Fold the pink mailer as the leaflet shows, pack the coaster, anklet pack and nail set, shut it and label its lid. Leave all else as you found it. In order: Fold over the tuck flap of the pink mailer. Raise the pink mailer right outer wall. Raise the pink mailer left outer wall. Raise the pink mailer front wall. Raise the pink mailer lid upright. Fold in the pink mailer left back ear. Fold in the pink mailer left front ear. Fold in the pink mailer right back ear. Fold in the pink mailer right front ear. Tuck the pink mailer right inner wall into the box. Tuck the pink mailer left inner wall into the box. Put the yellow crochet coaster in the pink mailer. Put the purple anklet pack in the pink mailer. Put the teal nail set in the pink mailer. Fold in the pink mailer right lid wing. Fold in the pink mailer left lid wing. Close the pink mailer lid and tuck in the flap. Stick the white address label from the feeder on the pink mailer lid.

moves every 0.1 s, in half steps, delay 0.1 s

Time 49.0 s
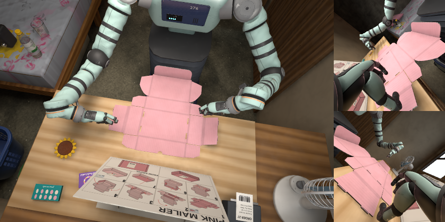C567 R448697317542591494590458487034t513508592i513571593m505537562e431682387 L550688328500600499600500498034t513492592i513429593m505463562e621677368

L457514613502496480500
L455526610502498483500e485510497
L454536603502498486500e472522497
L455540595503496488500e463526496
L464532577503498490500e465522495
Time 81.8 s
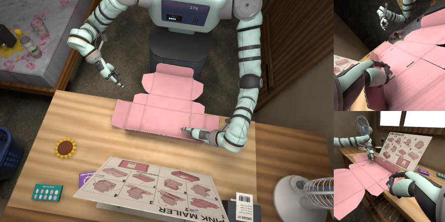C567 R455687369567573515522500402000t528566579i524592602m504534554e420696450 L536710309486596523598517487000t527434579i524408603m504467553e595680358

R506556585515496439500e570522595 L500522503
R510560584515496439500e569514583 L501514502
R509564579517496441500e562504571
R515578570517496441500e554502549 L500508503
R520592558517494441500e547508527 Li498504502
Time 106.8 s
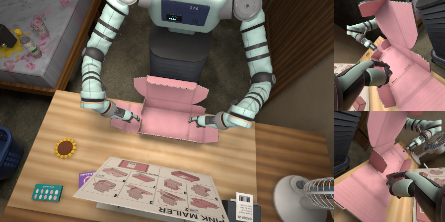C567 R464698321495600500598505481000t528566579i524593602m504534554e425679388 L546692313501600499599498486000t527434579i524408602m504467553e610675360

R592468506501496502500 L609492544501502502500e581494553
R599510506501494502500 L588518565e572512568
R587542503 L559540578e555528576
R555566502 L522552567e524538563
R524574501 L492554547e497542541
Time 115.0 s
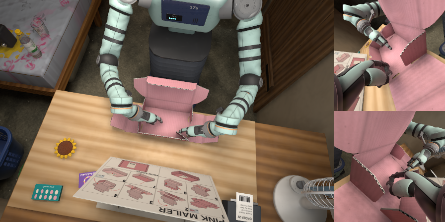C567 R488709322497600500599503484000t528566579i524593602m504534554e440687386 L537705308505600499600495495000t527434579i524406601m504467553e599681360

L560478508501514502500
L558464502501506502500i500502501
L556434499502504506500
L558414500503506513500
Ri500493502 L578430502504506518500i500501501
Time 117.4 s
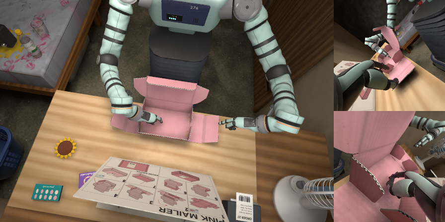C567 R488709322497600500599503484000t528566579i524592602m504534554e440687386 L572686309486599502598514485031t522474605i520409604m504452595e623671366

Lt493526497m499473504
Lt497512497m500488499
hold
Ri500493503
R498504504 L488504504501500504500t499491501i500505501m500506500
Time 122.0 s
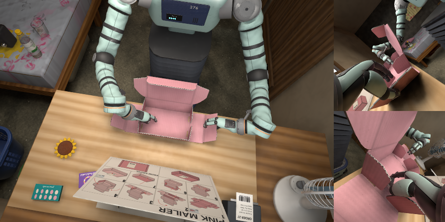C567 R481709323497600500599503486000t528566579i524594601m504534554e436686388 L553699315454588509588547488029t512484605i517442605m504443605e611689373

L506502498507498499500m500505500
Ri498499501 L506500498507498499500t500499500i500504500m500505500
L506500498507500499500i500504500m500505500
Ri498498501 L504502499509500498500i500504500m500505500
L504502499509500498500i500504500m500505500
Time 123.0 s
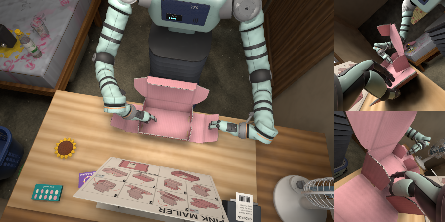C567 R482709323497600500599503486000t528566579i524593602m504534554e436686388 L555700315456587521589546495016t513484604i517453605m504457605e612686370

Lt500496500i500501500
Ri498497501 Lt501490499i500503499m500503499
L500500500t501484497i500506497m500505498
Lt501482495i499509496m500506497
hold
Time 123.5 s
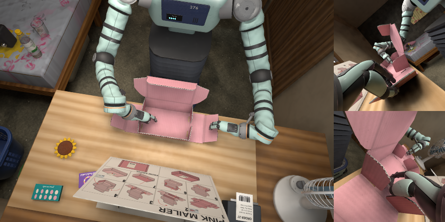C567 R482709323497600500599503486000t528566579i524593602m504534554e436686388 L556700315456587521589546495005t513476604i517458604m504460605e612685370

Lt501488497i499505498m501507497
Lm501508497
Lt502486496i500506498
Lt503477491i500512494m500511494
Lt503475489i500513493m502512493
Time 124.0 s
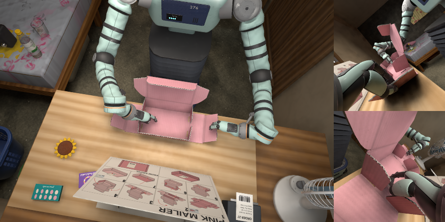C567 R482709323497600500599503486000t528566579i524593602m504534554e436686388 L556700315456587521589546495000t513474604i516462603m503460605e612685370

Ri498497501 Lt503473488i499514492m502513492
Li499514493
Ri498496502
hold
hold
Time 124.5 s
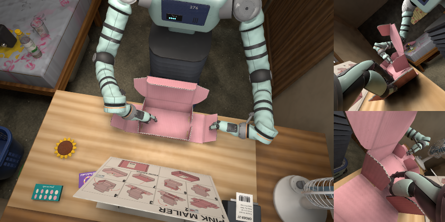C567 R482709323497600500599503486000t528566579i524593601m504534554e436686388 L556700315456587521589546495000t513473604i517463603m503461605e612686370

hold
L493488501499502493500t503474489
Ri499496501 L483478501499502486500t503475489i499512493
L478474502498502484500t503476490m502511493
Ri499496501 L478474502498502484500
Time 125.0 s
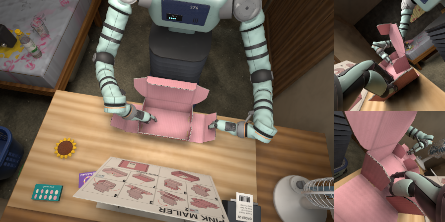C567 R482709323497600500599503486000t528566579i524592602m504534554e436686388 L553697315462590521591540493000t513473604i517464603m503462605e612684369

L478474502499504483500t503477491i499511494
L477476503498504481500m502510494
Ri498495502 L474476503497502480500i499511494
L473476504497502480500t502478491
L473480504498504481500
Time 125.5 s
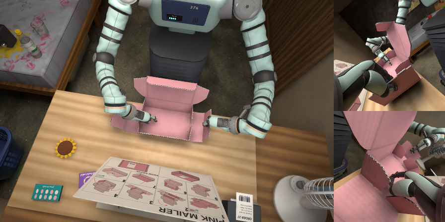C567 R482709323497600500599503486000t528566579i524592602m504534554e436686388 L548691316480596520597522490000t513473604i517463604m503462605e611678363

L473482504498504481500
L473484504497504480500e477480477
L471484505497504480500
L468486505498504481500
L468490505496502482500
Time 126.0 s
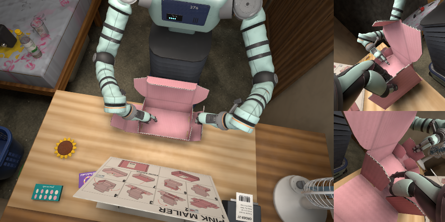C567 R482709323497600500599503486000t528566579i524592602m504534554e436686388 L540687317501598518599501485000t513472604i517462604m503463605e605670355

L468492505495502481500t501480492
L468492505497504480500
L468494505498504484500
L468498505498502488500
L468500505498502491500
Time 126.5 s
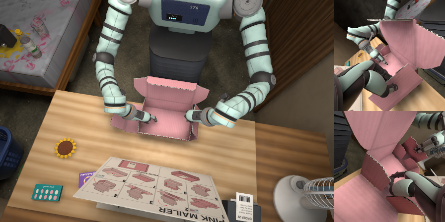C567 R482709323497600500599503486000t528566579i524592602m504534554e436686388 L532685318517597514597485483000t513472603i517462604m503463605e599664350

L470502504498502491500
Ri498495503 L471506505499500493500i498514493
L471508505499500493500
L471510505498502494500
Ri498493502 L473512504499502496500
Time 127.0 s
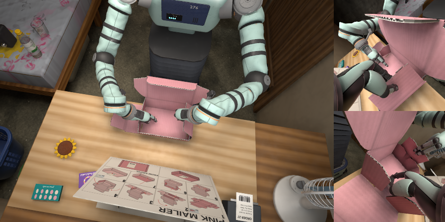C567 R482709323497600500599503486000t528566579i524593603m504534554e436686388 L523686320528595512595475482000t514474604i518461604m503464604e590660347

Ri498492503 L484512502
Ri499492502 Li498515492m501506495
Ri499493502
Ri499492502
Ri499495501
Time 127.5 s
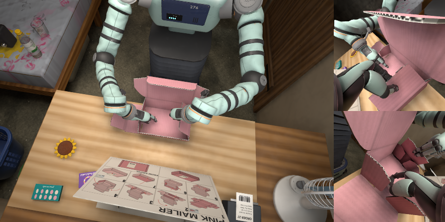C567 R482709323497600500599503485000t528566579i524592602m504534554e436686388 L521687320530595512594473482000t514474604i517462604m504464604e587660346

Ri499496501
Ri499497501
hold
Ri499496501
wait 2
L502498499500500500500
Ri499495502
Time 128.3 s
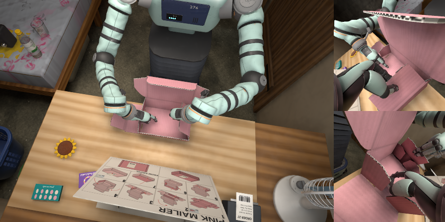C567 R482709323497600500599503485000t528566579i524593601m504534554e436686388 L521686320531594512594472482000t514474604i517462604m504464604e587659346

Ri499494502 L500502500
Lt499478492m501506496
L500498500500500500500
hold
Ri499494503
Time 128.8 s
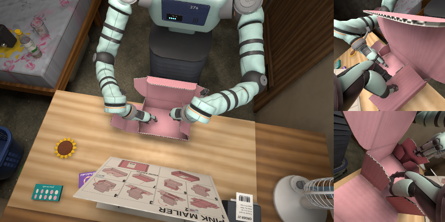C567 R482709323497600500599503485000t528566579i524592601m504534554e436686388 L521686320532594511594470482000t514474604i517462604m503464604e587659346

hold
Lt499485495i499511494m501505497
Ri498495502 Lt500495499i500503499m501501499
Lt500501500i500499500m500499500
Lt500501500i500499500m498499500
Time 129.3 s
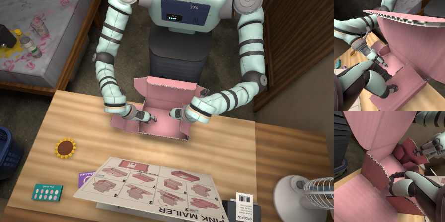C567 R482709323497600500599503485000t528566579i524592602m504534554e436686388 L521686320532594511594471482000t514475604i517461604m505463605e587659346

Ri499496501 Lt500501500i500497501m499498500
Lt500500499i500497500m499497500
Lt499504500i500490500m499491500
Ri498494502 Lt499510500i500480499m499482501
Lt499517500i500476499m500479502
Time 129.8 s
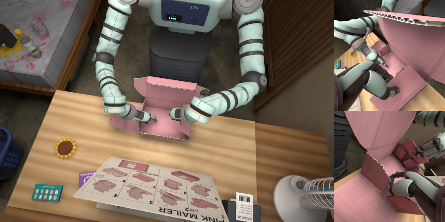C567 R482709323497600500599503485000t528566579i524593602m504534554e436686388 L521686320531594512594471482015t514482604i517453605m502454604e587659346

Lt499522499i500477500m501479501
Lt499519498m501485500
Lt499514498m501490499
L504498499501500502500t501507499
L509488498502500506500t501502500
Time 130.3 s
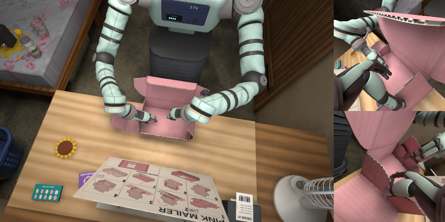C567 R482709323497600500599503485000t528566579i524593602m504534554e436686388 L521686320531594512594472482062t513506603i517431605m503432605e587659346

L512478498t502498500m500499500
L514472499t499492501
Ri498494503 L514468499t499491501
L514466499t499492501
L520468497500500503500t500496501
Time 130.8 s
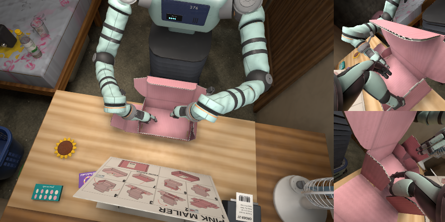C567 R482709323497600500599503486000t528566579i524593602m504534554e436686388 L524680320528595512595474481057t513500604i517431605m503431605e590656345

Ri498493502 L543476494497500512500t500497501
Ri498492502 L572484491494498525500t500496500
L602496487491496537500t500495500e594556548
Ri498494502 L620504487489496544500t500495500e598572565
Ri498494502 L611510488491498543500e580566569
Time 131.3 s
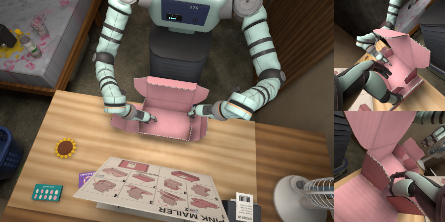C567 R482709323497600500599503486000t528566579i524592602m504534554e436686388 L545676317501600505599500485050t513493604i517430605m503431605e612664355

L587516490494498541500
L552532492500498538500
L526548494505500535500
Ri499494502 L513550497505500532500
R498516501 L509542498506500526500
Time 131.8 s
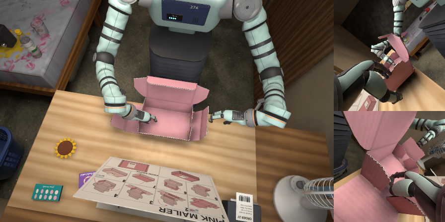C567 R482709323497600500599503486000t528566579i524592602m504534554e436686388 L558683315469595504594532486049t513492604i517430605m503431605e619677367

L504522499503500513500
L500506500500500503500
hold
hold
R498496501
R498474501
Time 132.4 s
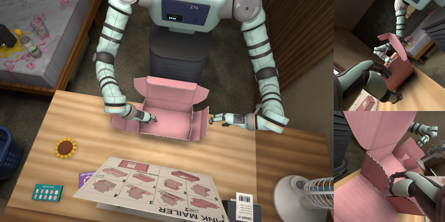C567 R482708323497600501599503485000t528566579i524592602m504534554e436686387 L558688315460591505590540486049t513492604i517430605m503431605e618682371

R493444498498504504500 L501498502
R486422498500508497500i500502499
R479412499503518488500i501505498
R476416496507526479500i501505498e475474494
R480444498515532470500e485496507 L498498501
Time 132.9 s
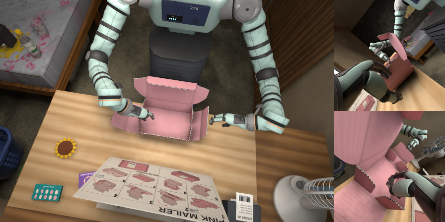C567 R479691322501600502597500475000t528566579i523590603m504534554e429678384 L559688315460592505590540486049t513492604i517430605m503431605e618682371

R485474504520538464500e489516522
R488492507521540463500i500501500e494528531
R492500509523538464500
R493502511523538464500
R493502511523538464500
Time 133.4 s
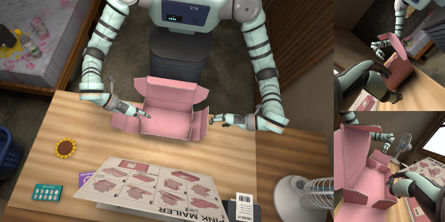C567 R476686323536592514578479441000t528566579i524592602m504534554e426684393 L558688315460592505591540486049t513492604i517430605m503431605e618682371

R492502509521538463500
R492502509521538463500
R494502512523538464500e517542548
R494502512523538464500
R494504512521538465500
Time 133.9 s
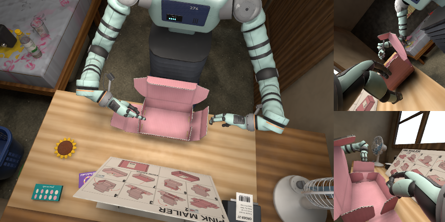C567 R476686325567573513546473415000t528566579i524592602m504534554e427693404 L558688315460592506591540486049t513492604i517430605m503431605e618682371

R494504512521538465500
R496502514523538464500
R496502514521536465500e536532548
R496500511516528472500
R499500508511520481500
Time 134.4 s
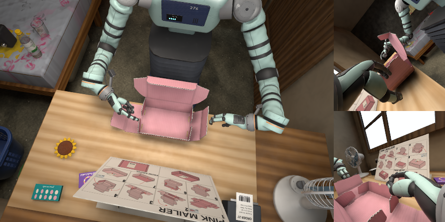C567 R475686328590543495501485401000t528566579i524592602m504534554e435704420 L558688315460592505591540486049t513492604i517430605m503431605e618682371

R501500504505510491500
hold
hold
hold
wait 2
R501496504
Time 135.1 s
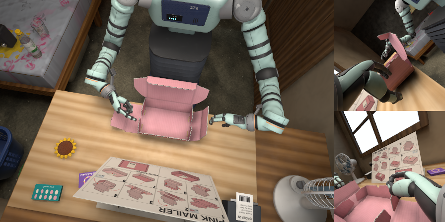C567 R475686328592537490494489401000t528566579i524592602m504534554e437705422 L558688315460592506591540486049t513492604i517430605m503431605e618682371

hold
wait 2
Rt500498502
Rt499487513i498499501m500498510
Rt494460526i496498501m500508533
Rt490437524i495497502m499534548
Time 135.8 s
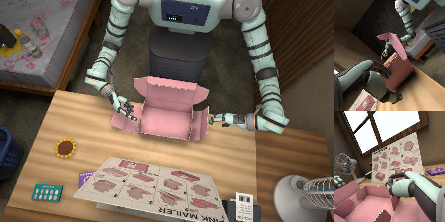C567 R475686328592537491494489401000t528560586i523592602m504532559e437705422 L558688315460592506591540486049t513492604i517430605m503431605e618682371

Rt489442514i496497502m499555541
Rt489456500i497498501m499549520
Rt493477496m499527504
Rt496488497m500512499
hold
